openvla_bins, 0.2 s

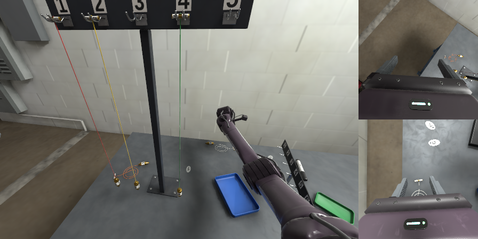R 335 128 804, 46 78 44, -7 52 -85, 59. L -523 52 318, -21 46 87, 93 -20 32, 110. Base. Head -22 31. Camera 591, 0 -85 -52

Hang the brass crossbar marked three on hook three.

128 132 130 128 126 127 128 128 128 128 128 128 128 255 128 128 128 128 128
